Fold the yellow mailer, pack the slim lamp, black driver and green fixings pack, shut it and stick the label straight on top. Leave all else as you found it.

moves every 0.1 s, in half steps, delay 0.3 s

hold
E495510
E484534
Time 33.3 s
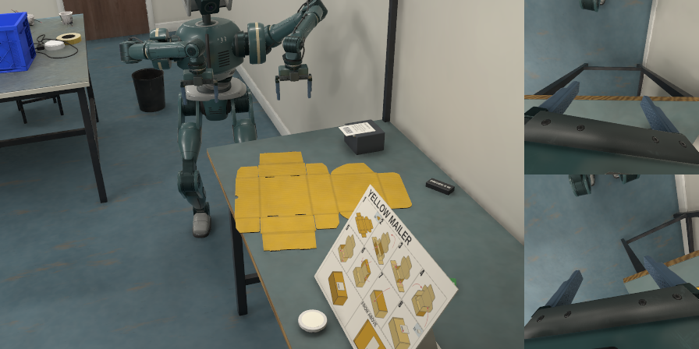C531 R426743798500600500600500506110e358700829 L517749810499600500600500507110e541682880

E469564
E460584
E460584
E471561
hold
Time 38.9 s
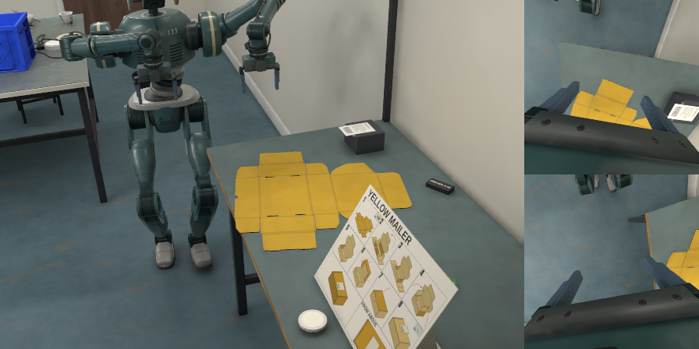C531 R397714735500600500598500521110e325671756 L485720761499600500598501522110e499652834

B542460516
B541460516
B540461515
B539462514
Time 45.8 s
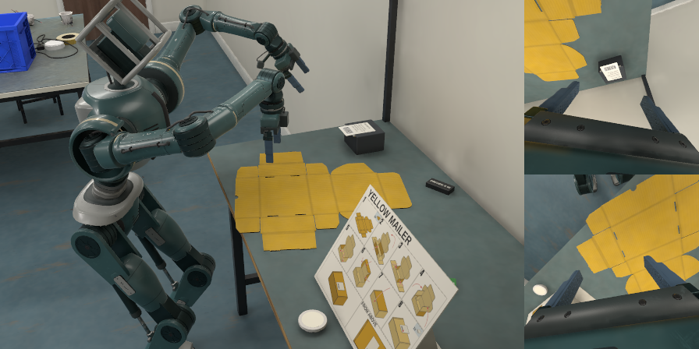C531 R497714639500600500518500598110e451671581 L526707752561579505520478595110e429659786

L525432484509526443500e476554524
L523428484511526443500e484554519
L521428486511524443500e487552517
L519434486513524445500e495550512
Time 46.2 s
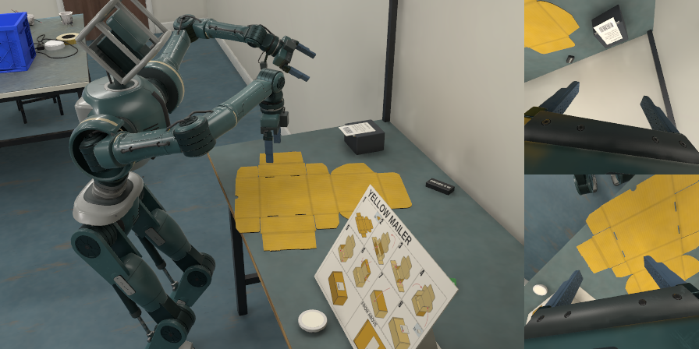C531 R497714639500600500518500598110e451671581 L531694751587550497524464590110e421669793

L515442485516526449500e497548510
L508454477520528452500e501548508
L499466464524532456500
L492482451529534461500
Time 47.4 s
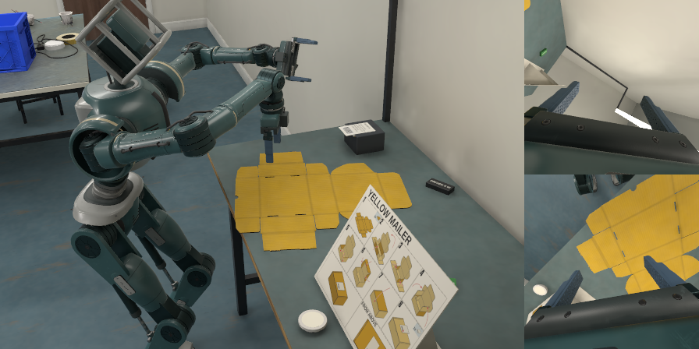C531 R497714639500600500518500598110e451671581 L529682722571491431520408533110e424697797

L472612452560534497500e537506485
L477612468560530497500
L483610483562528499500
L486606497562524501500e535502483
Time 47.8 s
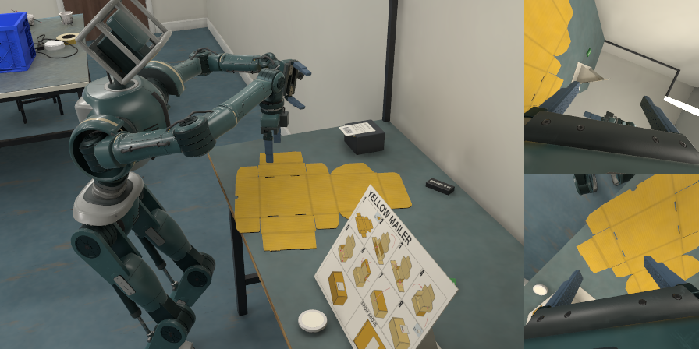C531 R497714639500600500518500598110e451671581 L523703707549519415517402488110e431702794

L493598511562520501500e537496481
L498588522560516499500e535494481
L505578534558512499500e533494481
L509566541556508499500e529492484
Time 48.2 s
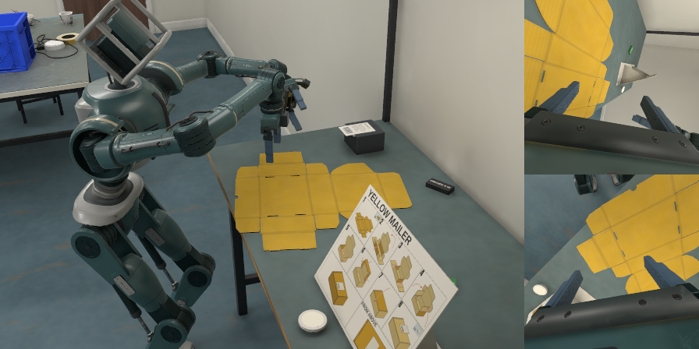C531 R497714639500600500518500598110e451671581 L519725705533555423509417445110e438703791

L512552545554504497500e527492484
L514540549552502498500e523490486
L516528549546500496500e521490486
L516520549542500497500e517490489
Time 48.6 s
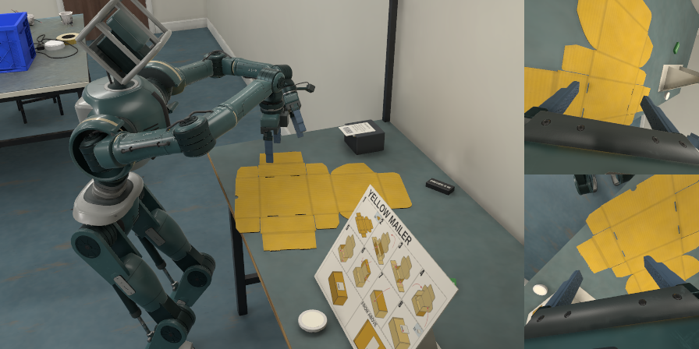C531 R497714639500600500518500598110e451671581 L520741712528582450503447415110e445702787

L516512545538498497500e517488489
L515506541534496497500
L513502535528496496500
L510498529522498496500
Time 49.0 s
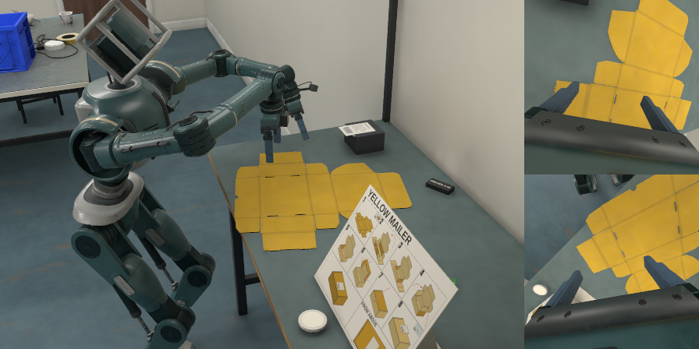C531 R497714639500600500518500598110e451671581 L523746722530593479501477403110e449700784

L508498521516498497500
L505498514512498499500
L503500508
L502500504502500500500
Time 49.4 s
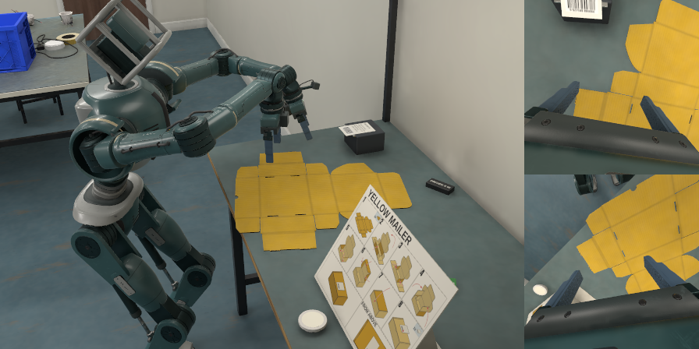C531 R497714639500600500518500598110e451671581 L526746729533594497503496400110e452698782

hold
L500500500
hold
R506508498502506498460 L500506500500500500460
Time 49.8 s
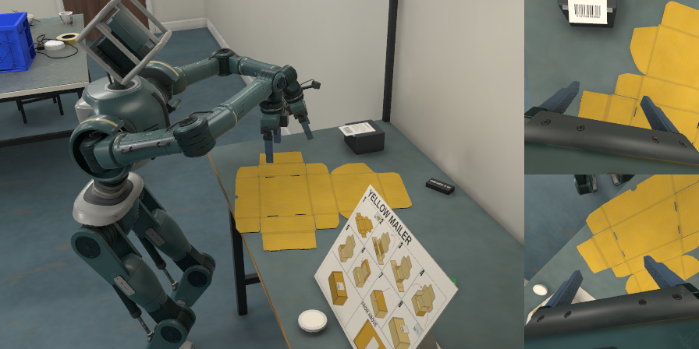C531 R497714639500600500518500598110e451671581 L527746731534594501503500400110e452698782

R527538486505532494460 L500530500500500500460
R550572472511560489460 L500558500500500500460
R563588465513572485460 L500572498500500500460
R563588465513574483460 L500566498502500498460
R561586467513574483460 L498540500500500498460e502502498
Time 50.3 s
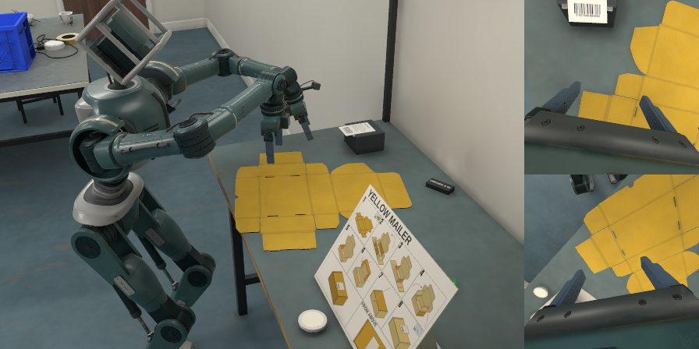C531 R499717638503600502527498596095e450673580 L527749731534594501503500400101e452699782

R561586467515574483460 L498512500500500500460e500496500
R563586467515572483460 L500498500500500500460
R563588467513572485460 L500500500500500500460
R563588467513574485460 L500500500500500500460
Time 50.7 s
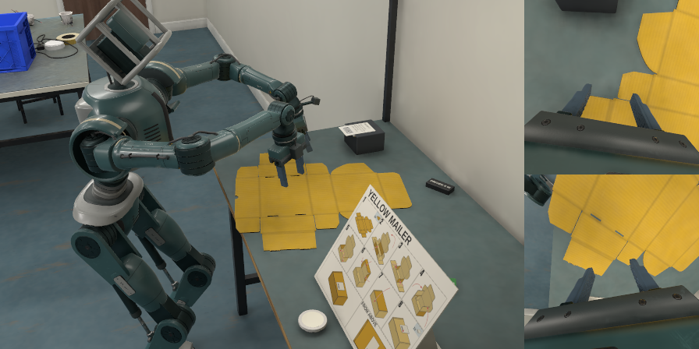C531 R512735631516599506571484569059e450682574 L527761731535594501503500400065e452702781

R558578469513568485500 L500500500500500500462
R535546481507542489500
R512516495
hold
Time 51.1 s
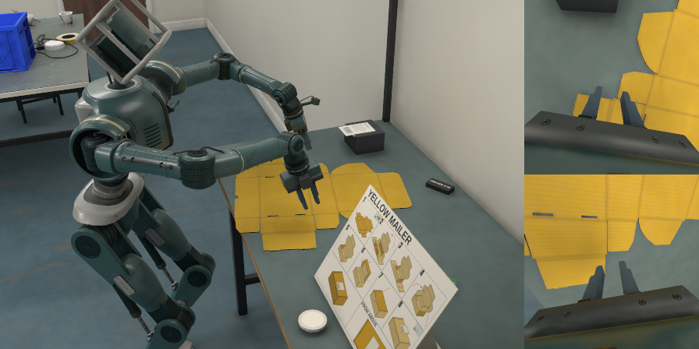C531 R526753623529596504593471522023e452692575 L527761731534594501503500400029e452702781

hold
hold
R500504500 L500504500
R504532500 L498532498
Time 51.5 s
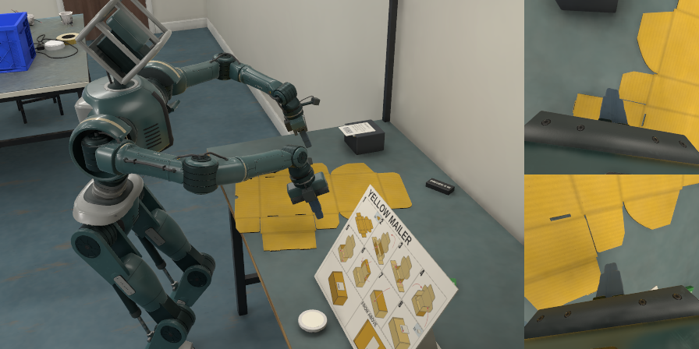C531 R530759621534594501594466503000e452695576 L526761731535594501503500400000e452702781

R506560500500502500500 L496562494
R506566500 L496570494500502500500
R502550500 L498554496
R500536498 L498538498
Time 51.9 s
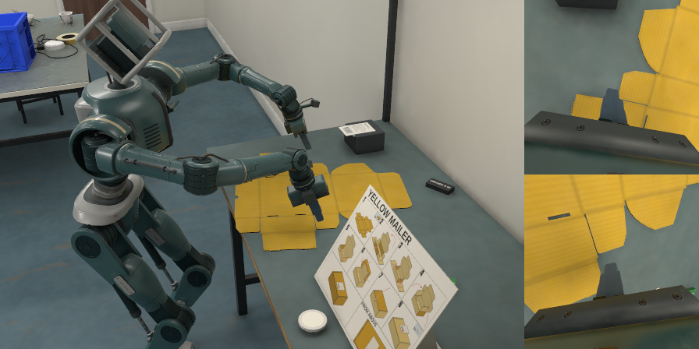C531 R531764621534594501594466503000e452696576 L526765730535594501503500400000e452702781

R500524500 L500526498
R500514500 L500514500
hold
hold
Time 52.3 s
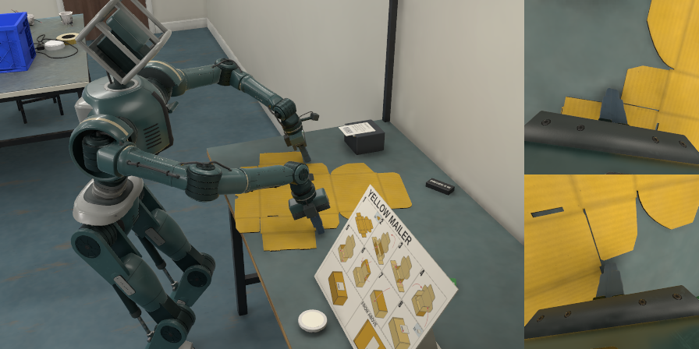C531 R531773621534594501594466502000e453702579 L526775729535594501503500400000e453706780

R493508507 L492508495
R485504513500498502500 L481502492500498502500
R482502528500490502500 L450502504500492504500
R483502542502482502500 L424502522498484502500
R490502547502478502500 L414502533498480502500
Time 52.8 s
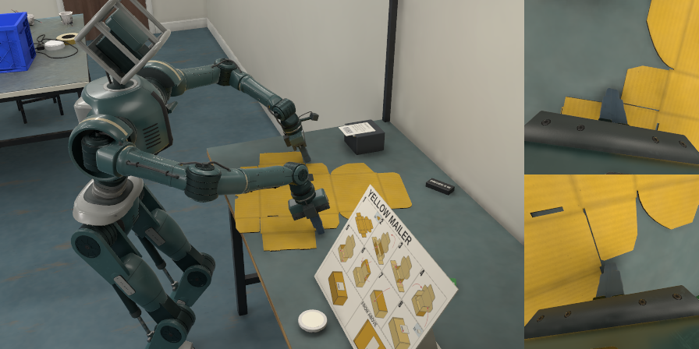C531 R531773621535594500594465502000e453703579 L526775729536593501503500400000e453707780

R492502545500480500500 L418502531500478502500
R493502539500482500500 L424502526500480502500
R493502537500482500500 L432502522500484502500
R495502533500484502500 L441502519500486502500
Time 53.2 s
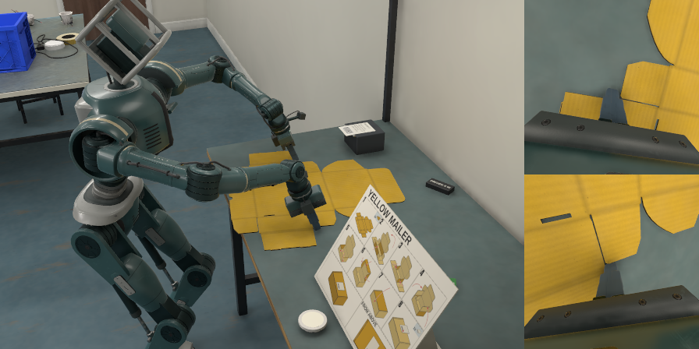C531 R529773628534594504593466512000e453703579 L513775733535594504512500401000e445705786

R494496529502488502540 L453496512500488502540
R493468517504492500540e502478496 L471472494499492506540
R485442511506494500540 L491446469497498508540
R452446520516494501540 L498450422493502513540e554498473
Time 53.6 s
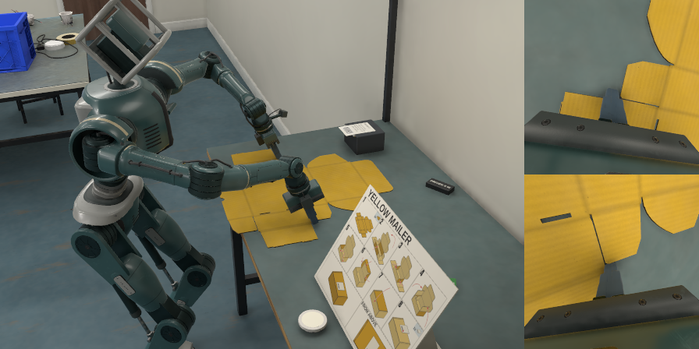C531 R527773635533594508591466523000e454703582 L499775738534594509525500403000e436703791

R421472519522492504500 L487476397494500519540
R402488522526490504500 L484488383494500523540
R398492527526490504500 L480490381494500523540
R396494527526490504500 L482490381494500523536
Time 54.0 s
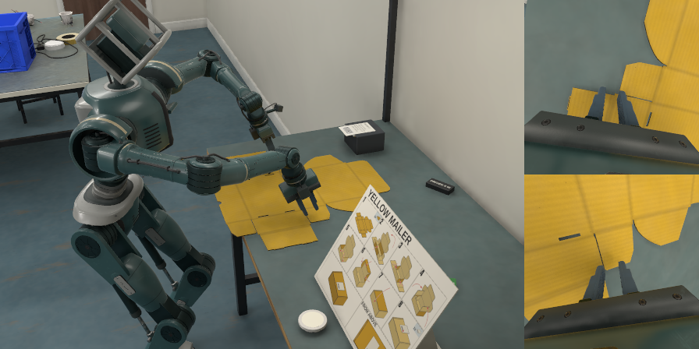C531 R523765639533593514590465526030e453698578 L494768732528596508528500404026e439702790

R398492527526488504500 L483492389494500521500
R396492525526488504500e455514448 L488496429495500512500
R396492527526490504500e456512452 L494500472
R396494527526490504500e456516457
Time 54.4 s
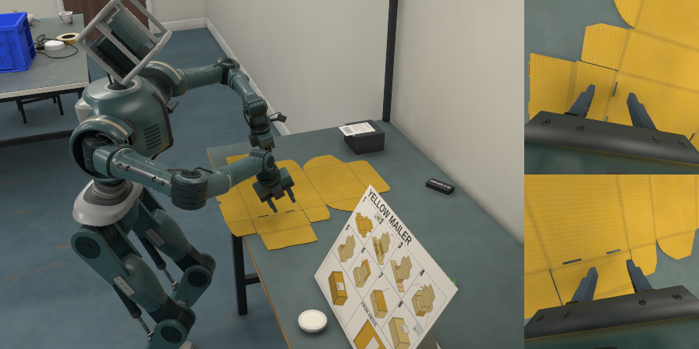C531 R502763644529590534589462526052e445700564 L490765707513599504528501404062e458706776

R398494527526488504500
R398494527526488504500
R404492526524490504500
R439496517516494503500
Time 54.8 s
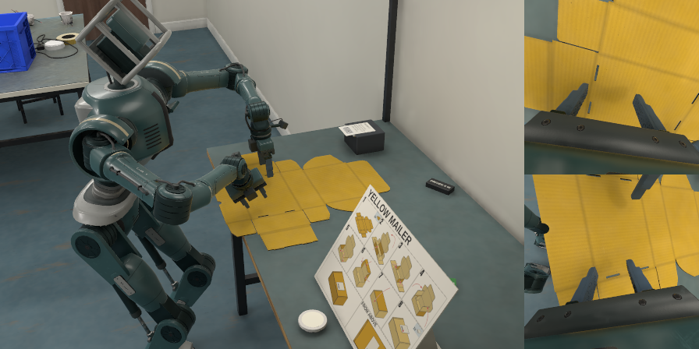C531 R480762649524582552587459526052e436703554 L489765698507600503528500404080e463707769

R478498506
hold
hold
R497518492503500490500 L502534480497502508500
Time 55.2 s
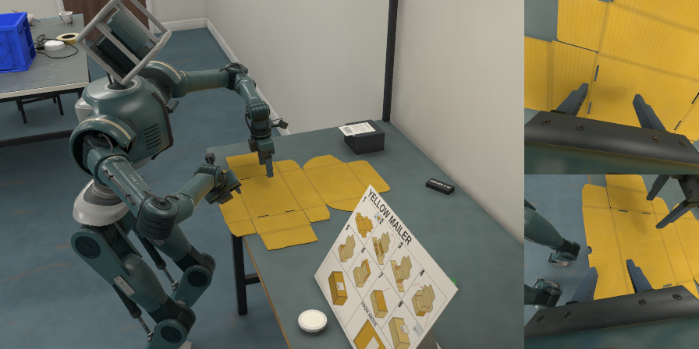C531 R462761654518573566586456525052e428708548 L489765698507600502528500404080e463707769

R493534487506500477500 L505564461495502514500
R489542483508502473500 L503566468497502512500
R489540483510502471500 L501542486
R487540483510502471500 L500522498
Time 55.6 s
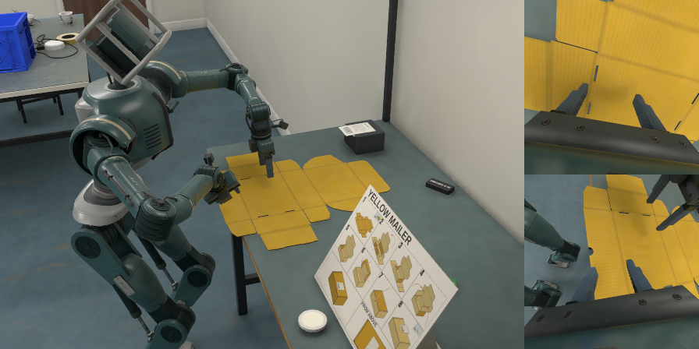C531 R462762654520572567585454524052e426709547 L489767697506600501527500404080e464708768

R491538485508500473500
R507528491
R522514502501500494500
R531506507
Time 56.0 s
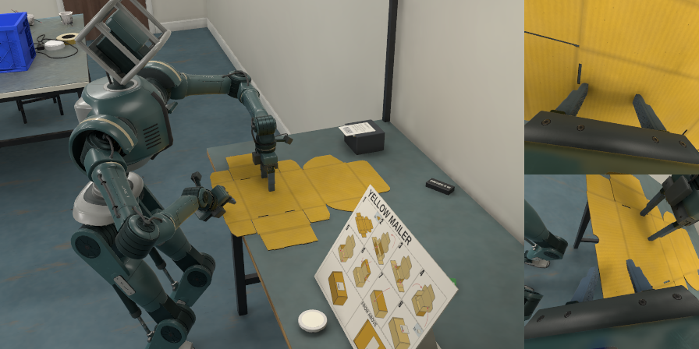C531 R459771650534562571574436520052e414719543 L489775692500600501526501404081e466713764

R529500508e527492510
R520478504
R512452503
R516440505498502504500
